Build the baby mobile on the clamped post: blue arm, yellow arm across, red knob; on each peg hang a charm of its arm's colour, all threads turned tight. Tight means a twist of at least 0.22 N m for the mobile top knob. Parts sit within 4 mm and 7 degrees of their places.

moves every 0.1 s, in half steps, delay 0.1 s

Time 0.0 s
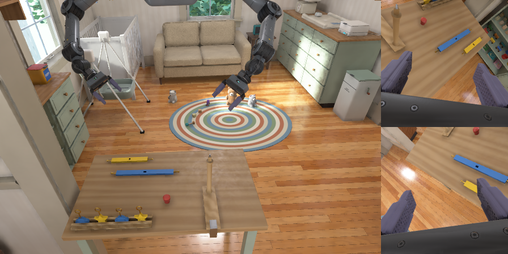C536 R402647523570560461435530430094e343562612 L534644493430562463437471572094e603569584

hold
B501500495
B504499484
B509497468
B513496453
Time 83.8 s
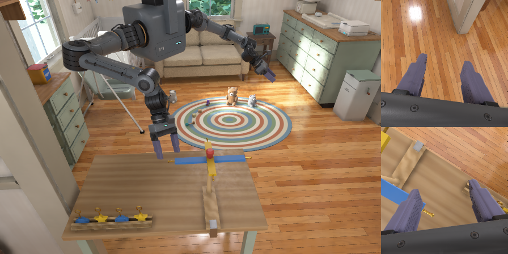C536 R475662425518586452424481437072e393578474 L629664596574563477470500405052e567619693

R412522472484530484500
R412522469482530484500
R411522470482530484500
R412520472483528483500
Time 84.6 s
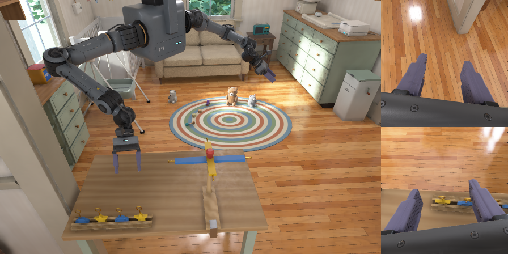C536 R436670412508566425402492482072e365589492 L629664597574563477470500405052e567619693

R442508482487520487500e486494514
R463504489491514492500e497490503
R484502493
hold
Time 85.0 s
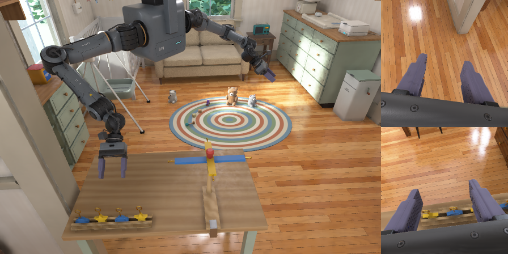C536 R423672408501558419400500499072e361589495 L629664596574563477470500405052e567619693

hold
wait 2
R500502500 L500502500
R500512500e500514500 L500512500e500512500
R500526500e500528500 L500526500e500528500
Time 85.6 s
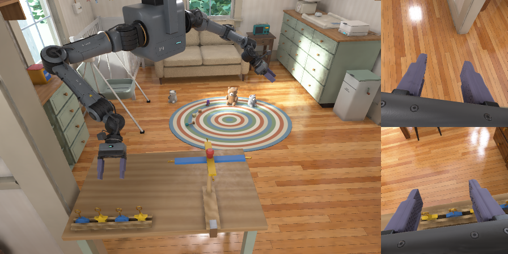C536 R423673408501558418400500499072e362588495 L629665596574563477470500405052e567619693

R499538501e500538500 L500540500e500538500
R499548501e504540496 L500548500e499538501
R500548500e506538494 L500548500e499538501
R501542499e503538497 L500540500e500538500
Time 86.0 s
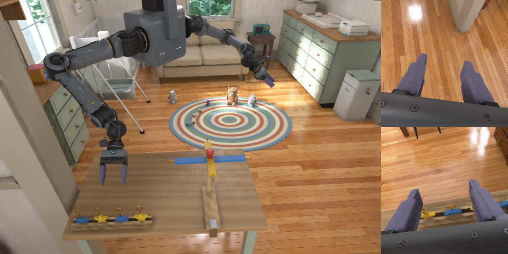C536 R422682408501558418400500499072e362596495 L629674596574563477470500405052e567626693

R501538499e500540500 L500538500e500538500
R500538500e500540500 L500538500e500538500
R500536500e499538501 L500538500e500538500
R500536500e500538500 L500536500e500538500
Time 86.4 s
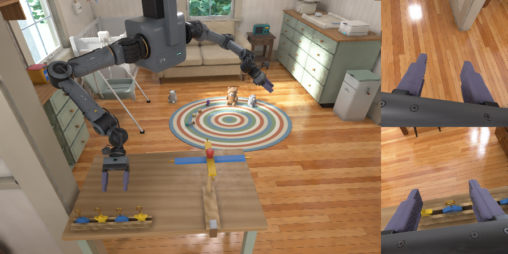C536 R422691408501558418400500499072e362604494 L629683596574563477470500405052e567635693

R500536500e500538500 L500536500e500538500
R500538500e500538500 L500540500e500538500
R500538500e500538500 L500538500e500538500
R500538500e500538500 L500536500e500538500
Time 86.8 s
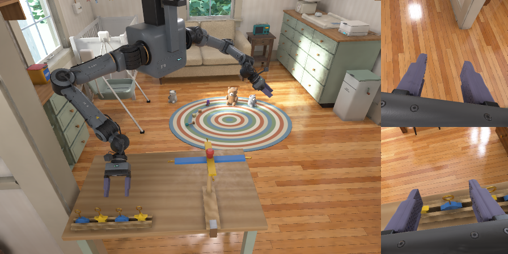C536 R422698408501558418400500499072e362613494 L629691596574563477470500405052e567643693

R500536500e500538500 L500536500e500538500
R500528500e496538504 L500530500e501538499
R500516500e493532507 L500518500e501532499
R500506500
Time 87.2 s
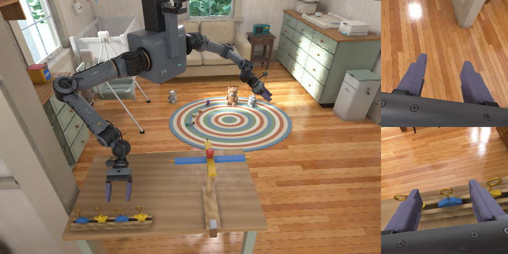C536 R422706408501558418400500499072e362621495 L629698596574563477470500405052e567652693

hold
hold
hold
hold
R500514497
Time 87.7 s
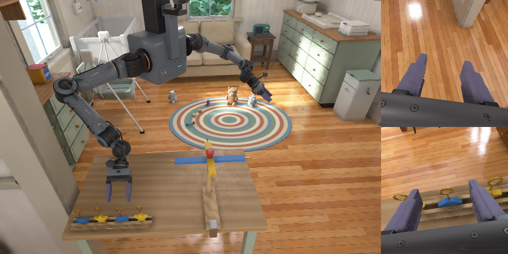C536 R423707408501558418400500499072e362623495 L629699596574563477470500405052e567653693

R500530492
R501550484
R501566479
R500572480
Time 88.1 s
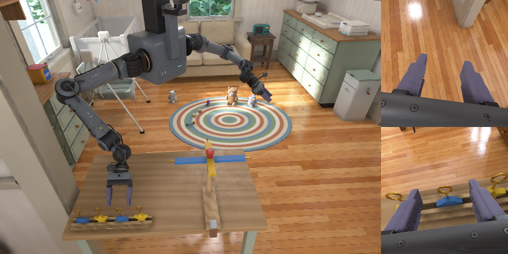C536 R422711406501558418400500499072e366623491 L629699596574563477470500405052e567654693

R500566483
R500550489e538516476
R501532493e523518489
R500516497
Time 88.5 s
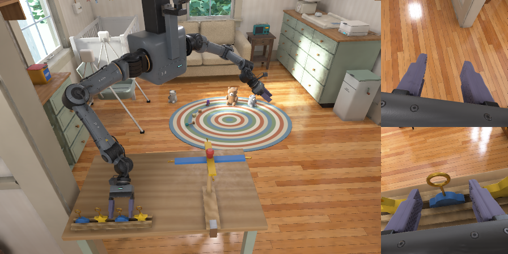C536 R423727402501558418400500499072e376626483 L629699596574563477470500405052e567654693

hold
hold
R500500500499500501460
R500500500499500501460
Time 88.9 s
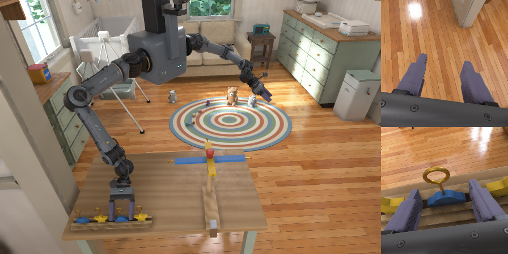C536 R423729402501558418400500499072e377627482 L629699596574563477470500405052e567653693

R500500500500500500460
hold
R500500500500500500460
R500500500500500500490
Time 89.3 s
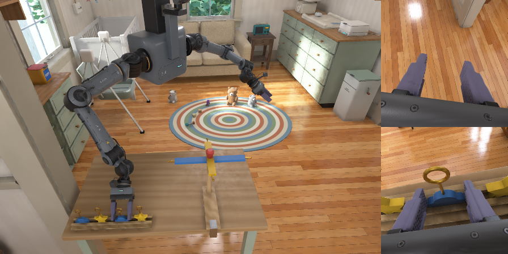C536 R423729402501557418400500499057e377627482 L629699596574563477470500405052e567653693

R500500500500500500490
R500500500500500500490
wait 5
R500486500
R500466500
R501440501500494500500
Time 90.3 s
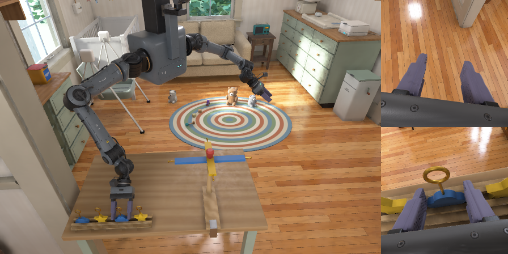C536 R423727402501557418400500499057e377627483 L629699596574563477470500405052e567653693

R508420506500486500500
R516424510500476500500
R524438516500468500500
R528448520500466500500
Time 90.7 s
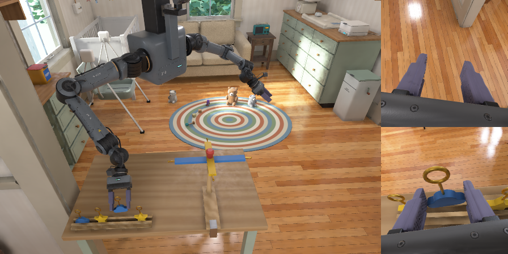C536 R425711403512557419401500486057e366622490 L629699596574563477470500405052e567653693

R531452523499464499500
R534452525500464497500
R535454527501464499500
R537456528500464500500e476494530
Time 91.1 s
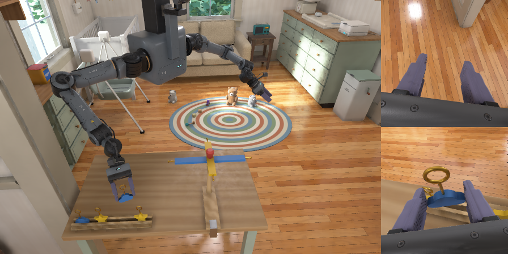C536 R432700409533557425408500460057e359618498 L629699597574563477470500405052e567653693

R538458532500464500500e479498527
R540460534500466500500
R538464532500466500500
R540468534500464500500
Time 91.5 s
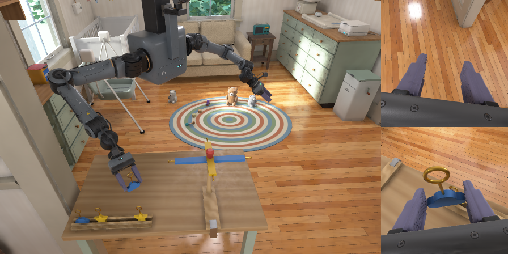C536 R440692415550557435421500439057e354616504 L629699596574563477470500405052e567653693

R538470535500464500500
R538474535501464499500
R538476535501464499500
R538480535500464500500
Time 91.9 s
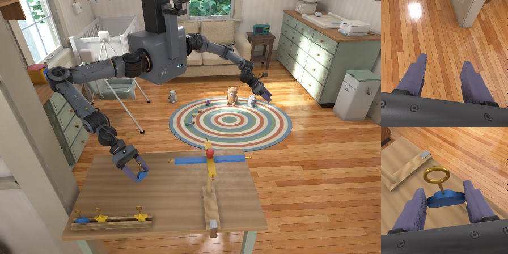C536 R448685423566557451440500420057e353615506 L629699597574563477470500405052e567653693

R537486534500466500500
R534492531500466500500
R531496531500464500500e511508483
R528500531500464500500
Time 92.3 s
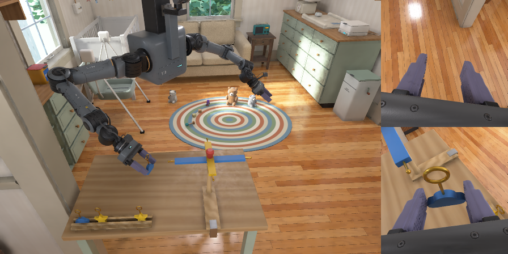C536 R457682431577557473467500406057e355614503 L629699596574563477470500405052e567653693

R526506528500466500500
R521512524500466500500
R518514521500468500500
R513512516500476500500
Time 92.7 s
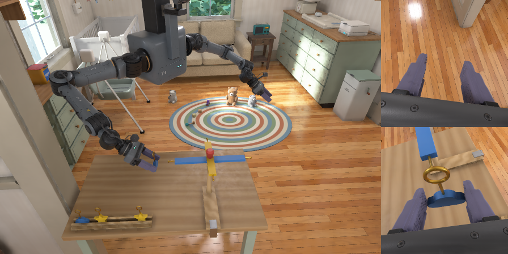C536 R463684437582557494493500400057e359616498 L629699596574563477470500405052e567653693

R507508510500484500500
R504504504
hold
hold
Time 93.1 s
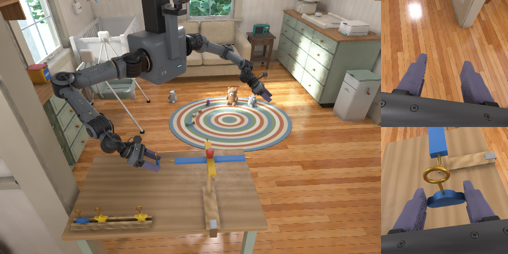C536 R464685439582557502503500400057e362617495 L629699596574563477470500405052e567653693

R507512501
R518528501
R528544500
R534550500
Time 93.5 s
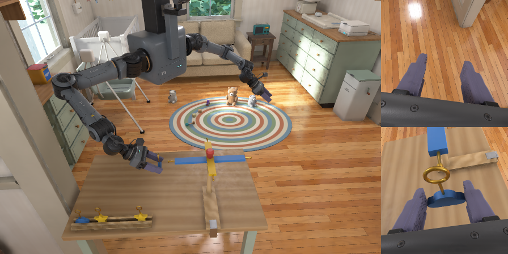C536 R467689439582557502503500400057e363617493 L629699596574563477470500405052e567653693

R535540501
R535524501
R537510500
R535504501
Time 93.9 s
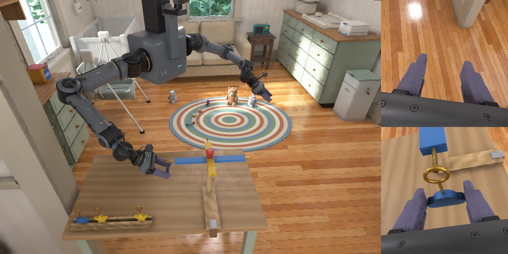C536 R475697439582557502503500400057e369620488 L629699596574563477470500405052e567653693

R524506501
R513510501
hold
R500502500
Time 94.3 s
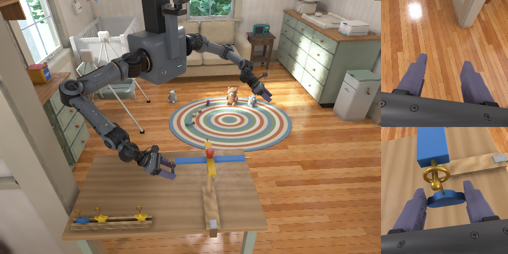C536 R480698439582557502503500400057e372622485 L629699596574563477470500405052e567653693

hold
hold
R500500500500500500526
hold
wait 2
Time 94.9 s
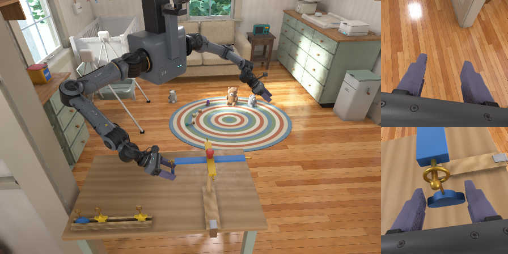C536 R480699439582557502503500400060e372622485 L629699596574563477470500405052e567653693

hold
hold
R493496499
R482488499
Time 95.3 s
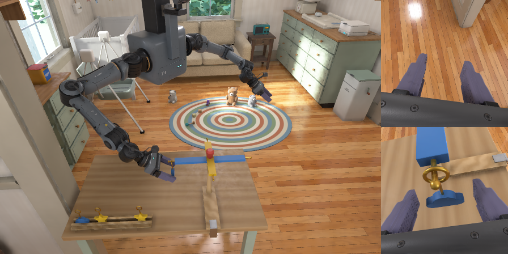C536 R480698439582557502503500400083e372622485 L629699596574563477470500405052e567653693

R465474499
R445462499499500499500
R442462499
R455470500
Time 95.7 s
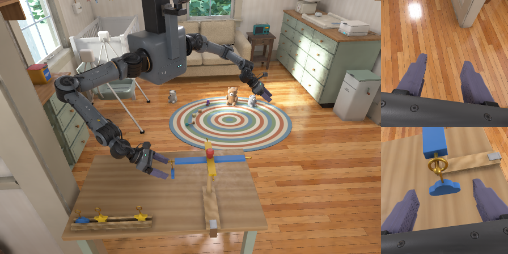C536 R470692439582557501502499400083e367619490 L629699596574563477470500405052e567653693

R476482499
hold
hold
R500500500
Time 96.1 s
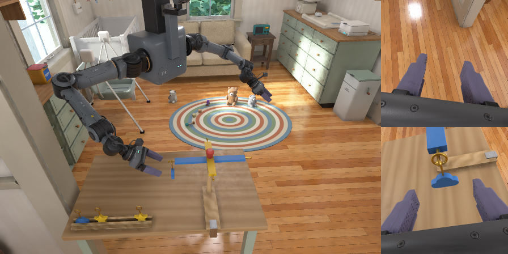C536 R466689439582557502503499400083e363617494 L629699596574563477470500405052e567653693

hold
R494502494500500500460
R486506483500500503460
R469508463500500506460
R452510444501500507500
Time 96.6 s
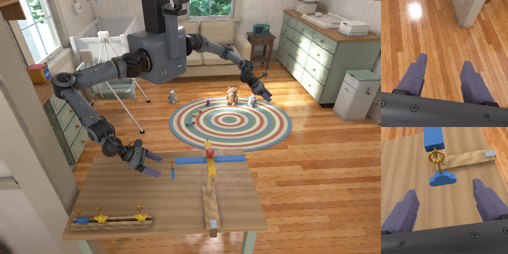C536 R464690437582557502502499400083e363617493 L629699597574563477470500405052e567653693

R440510429500500508500
R435508424499502510468
R432512421500502511500
R433520422500502511500
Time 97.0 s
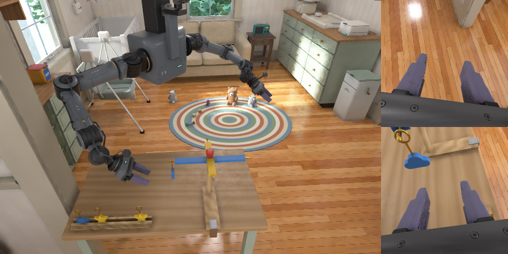C536 R451692423578562501502499400043e367618490 L629699596574563477470500405052e567653693

R440536429500502511500
R448554439500500511500
R462556456501500510500
R479544473e541514479
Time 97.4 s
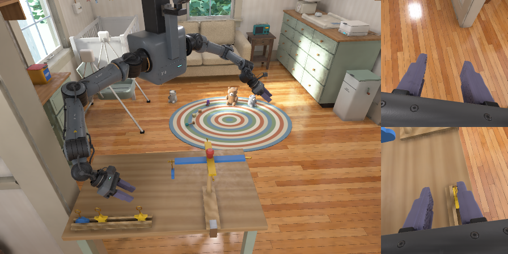C536 R438699407573568501501500400038e378624481 L629699596574563477470500405052e567653693

R489528486499500504500e520506489
R494512494
hold
hold
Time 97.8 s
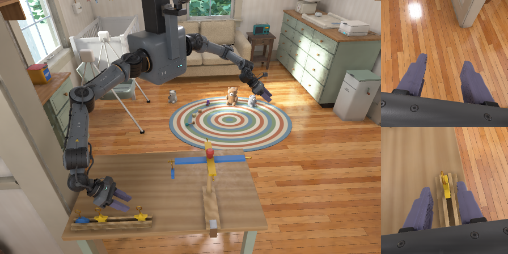C536 R434706403571571501501500400038e384627478 L629699596574563477470500405052e567654693

hold
R507514501
R516530501
R527550504
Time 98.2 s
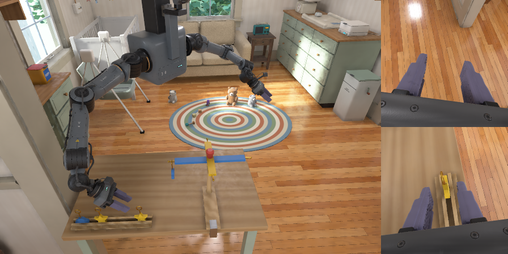C536 R435706403571571501501500400038e384627478 L629699596574563477470500405052e567654693

R534568503500502500500
R537572503
R533568501
R524550499
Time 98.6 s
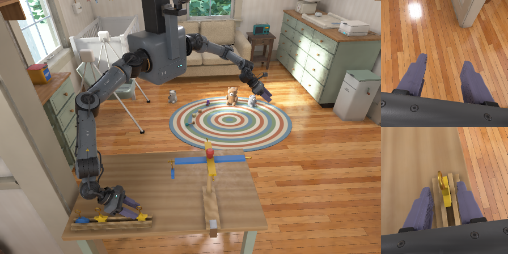C536 R442720404571571501501500400038e390634476 L629699597574563477470500405052e567654693

R517532500
R507514499
R500504500
hold
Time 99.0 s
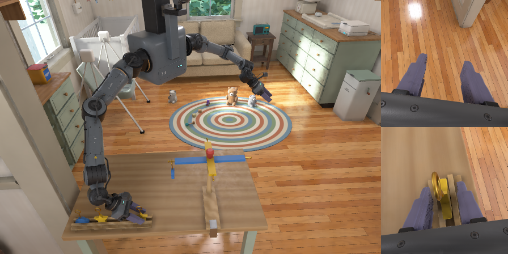C536 R446728404571571501501500400038e394639476 L629699596574563477470500405052e567654693

R500500500500500500462
hold
hold
hold
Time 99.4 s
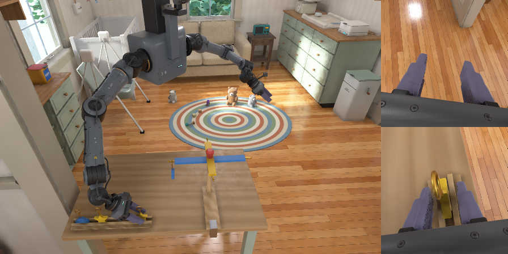C536 R446728404571571501501500400038e394639476 L629699596574563477470500405052e567654693

hold
hold
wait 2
R500484500
R504466499
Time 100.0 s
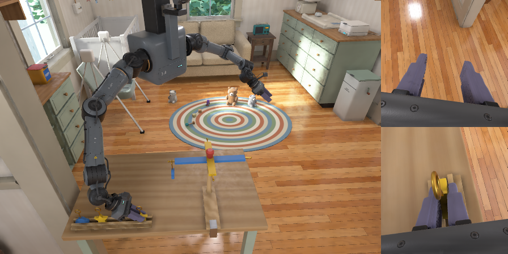C536 R446728404571571501501500400015e394639476 L629699596574563477470500405052e567654693

R527450496500504500500
R554444494501506501500
R578452493501508501500
R595462493500510500500
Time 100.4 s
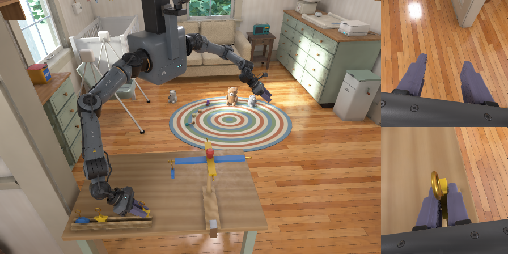C536 R452719403570571499498500400015e391633476 L629699596574563477470500405052e567654693

R600468493499512499500
R598470493500514500500
R598468490500514500500
R599468488500512500500
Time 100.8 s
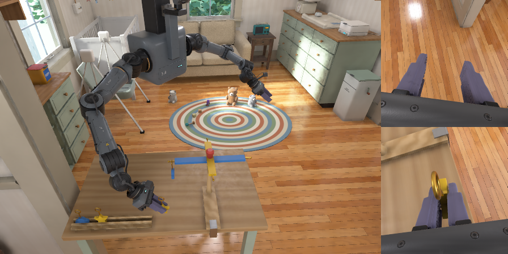C536 R473711401570571493489500401015e396632474 L629699597574563477470500405052e567654693

R600466490499512499500
R598468493499512501500
R596468491499512501500
R598468490500512500500
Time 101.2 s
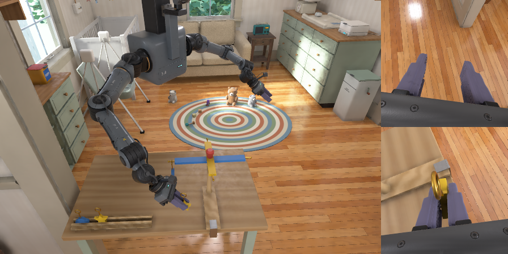C536 R495704399569571486480500402015e407633471 L629699596574563477470500405052e567654693

R595470490500512500500
R588472491500512500500
R565480494500510500500
R541486496
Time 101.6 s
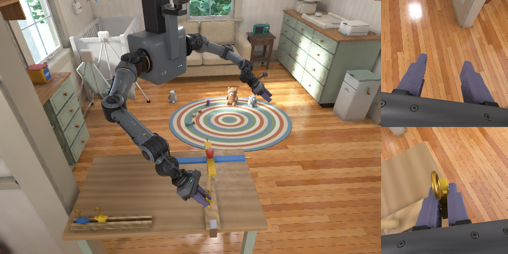C536 R516697397567571480471500404015e422632469 L629699596574563477470500405052e567654693

R518492499499502499500
hold
R499502501500500500500
hold
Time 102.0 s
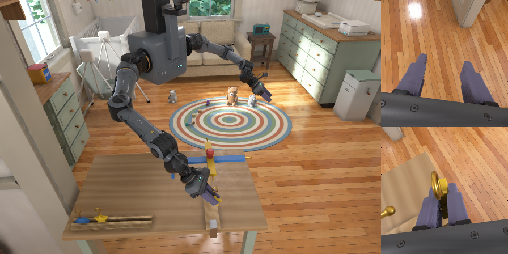C536 R521695397567571478469500405015e427632469 L629699596574563477470500405052e567654693

hold
R499500507500496500500
R499500516500490500500
R499500530500480500500
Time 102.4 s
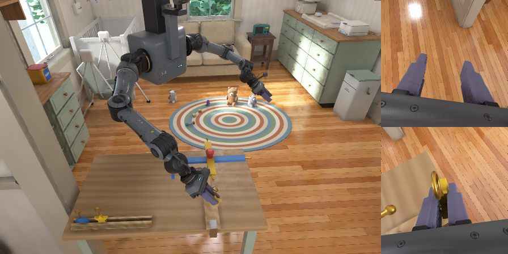C536 R521695397567571478469500405015e426632469 L629699596574563477470500405052e567654693

R499498541501472499500
R499498544501472499500
R499498541500474500500
R499500538500476500500
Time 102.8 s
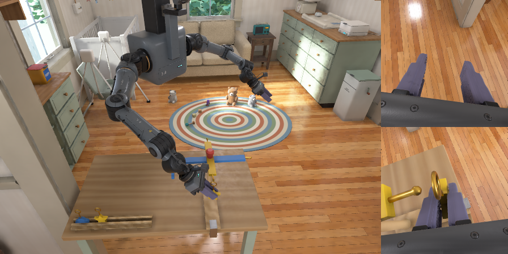C536 R521695405570571491487500401015e424631469 L629699596574563477470500405052e567654693

R500502534501480499500
R500506523501488499500
R499510510500494500500
R500508503
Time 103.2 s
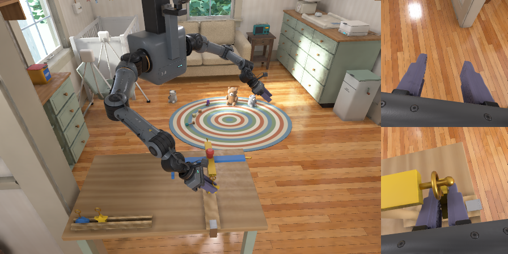C536 R521695412571570501502500400015e423631469 L629699596574563477470500405052e567654693

hold
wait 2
R500500500500500500523
hold
hold
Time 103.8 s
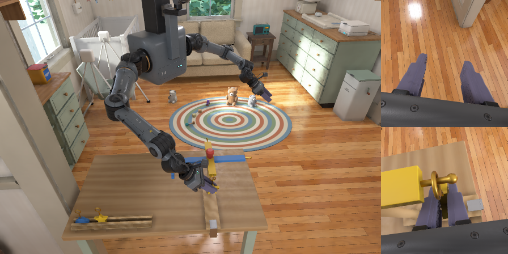C536 R521697413571570502503500400015e424631469 L629699596574563477470500405052e567654693

hold
hold
hold
hold
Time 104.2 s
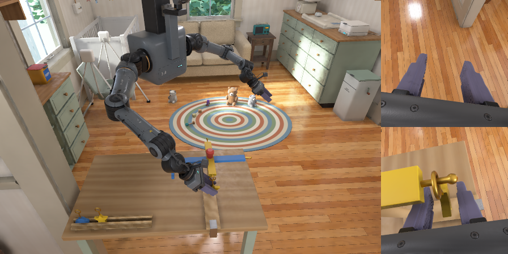C536 R521697413571570502503500400038e424631469 L629699596574563477470500405052e567654693

hold
R493494499
R484484499
R469468500
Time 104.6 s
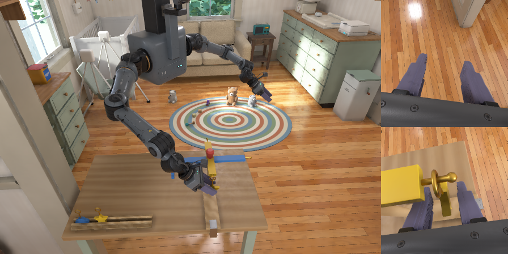C536 R520696412571570502503500400038e423631469 L629699597574563477470500405052e567654693

R452454500
R449452497
R462462499
R480478500
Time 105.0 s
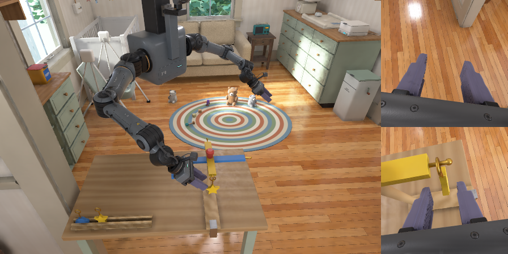C536 R511687412571570502502500400038e413627469 L629699596574563477470500405052e567654693

hold
hold
hold
hold
R493496499499504499534
